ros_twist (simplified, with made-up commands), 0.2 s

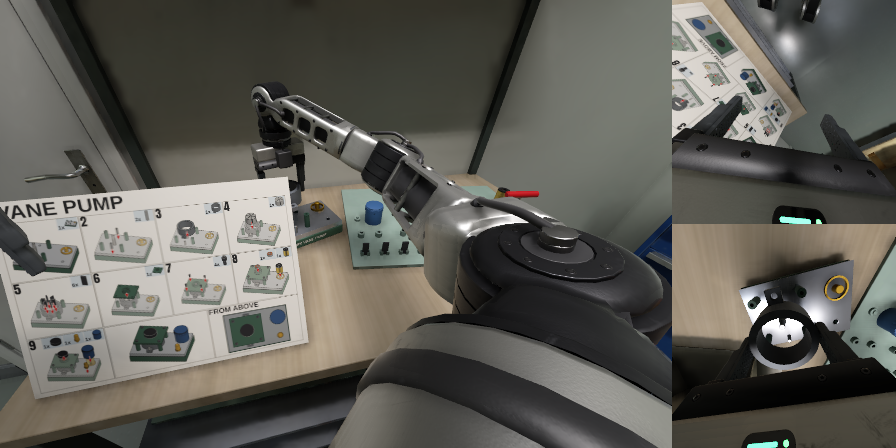R 534 -417 148, 0 -1 -100, -36 -93 0, 84. L 402 39 288, 0 0 -100, 0 100 0, 110. Base. Head -52 36. Camera 94 -69 438, 50 -64 -59, -79 -62 0

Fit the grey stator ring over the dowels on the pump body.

right_twist: {linear: {x: -0.001, y: 0.001, z: -0.029}, angular: {x: 0.00, y: 0.00, z: 0.00}}
right_gripper: {position: 0.074}
left_twist: {linear: {x: 0.000, y: 0.000, z: 0.000}, angular: {x: 0.00, y: 0.00, z: 0.00}}
left_gripper: {position: 0.110}
cmd_vel: {linear: {x: 0.000, y: 0.000}, angular: {z: 0.00}}
head: {pan: 0.00, tilt: 0.00}
